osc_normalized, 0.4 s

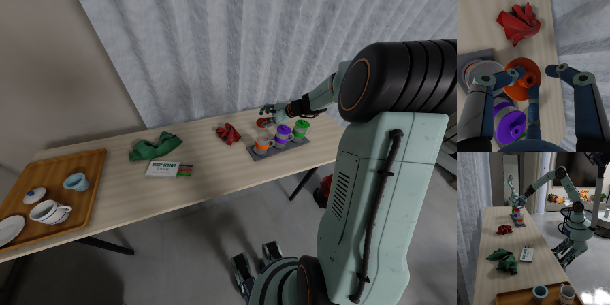R 578 -172 980, 67 30 -68, 67 -64 37, 32, tips 0 -24 146, 25 14 147, -16 9 146. Base. Head -18 50. Camera 49 186 1451, 61 -20 -77, -31 -95 0

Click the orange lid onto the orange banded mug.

[-0.041, -0.270, 0.017, -0.005, 0.031, -0.011, 0.76, 0.000, 0.000, 0.000, 0.000, 0.000, 0.000, 0.000, 0.000, 0.000, 0.000, 0.000, 0.000, 0.000, 0.000]
